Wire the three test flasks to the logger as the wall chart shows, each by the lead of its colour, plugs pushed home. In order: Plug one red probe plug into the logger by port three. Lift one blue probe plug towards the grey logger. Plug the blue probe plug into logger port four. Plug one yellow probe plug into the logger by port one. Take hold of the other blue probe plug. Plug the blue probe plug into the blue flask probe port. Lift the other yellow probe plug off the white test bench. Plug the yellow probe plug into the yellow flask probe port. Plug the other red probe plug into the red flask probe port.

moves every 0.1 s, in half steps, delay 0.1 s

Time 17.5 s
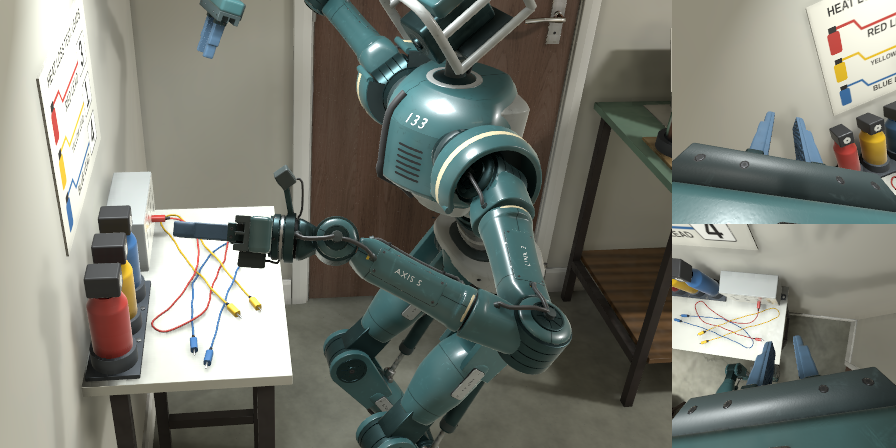C533 R438656654465592482456500590027e498641715 L448655490401491507499562578027e574683468

L453478626430536552500
L462496653425542551500
L472518674419546549500
L490542688415548549500e405498524
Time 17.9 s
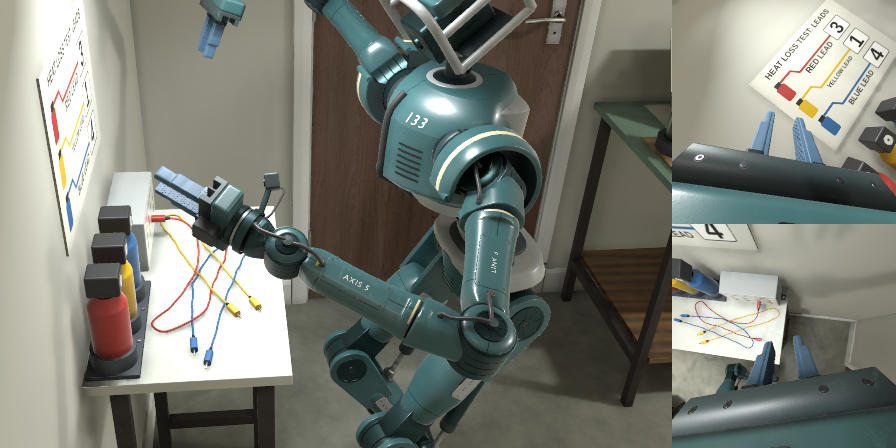C533 R438656654465592483456500590027e498641715 L439652519417468545486591538027e557689471

L506570693410554549500e405492529
L519598683406558544500e409478532
L531622663402560541500e410462535
L542642631403562539500e419452535
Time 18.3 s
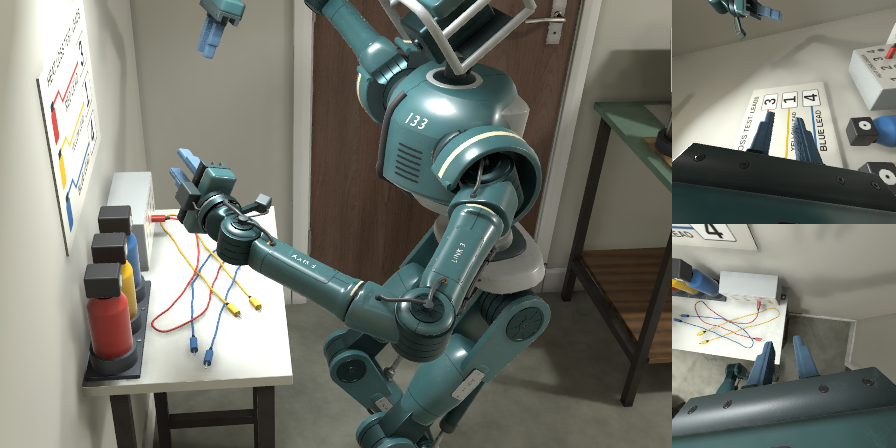C533 R438656654465592483456500590027e498641715 L441669559453491588456589486027e537687476

L546656589401564533500
L541658542401564529500
L531648496401560522500
L522632454403556516500e446434544
